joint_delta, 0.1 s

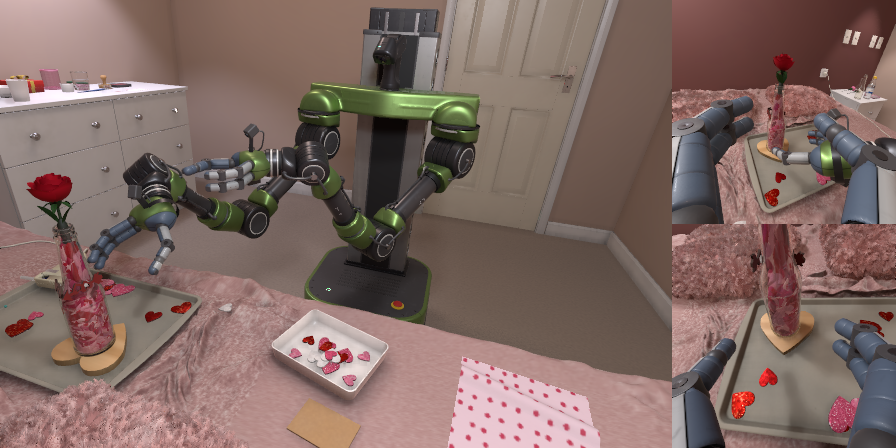R joints 19 54 78 -118 91 -116, 840 -324 716, 88 12 -47, 14 -99 0, 99, tips 0 -59 146, 12 58 146, -12 58 147. L joints -31 53 92 38 -61 69, 729 -222 869, 91 -41 0, -41 -91 0, 61, tips 0 39 145, 12 -39 147, -12 -38 146. Torso joints 67. Camera 1303 211 1099, -87 -25 -42, -30 95 5

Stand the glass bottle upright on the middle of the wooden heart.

done
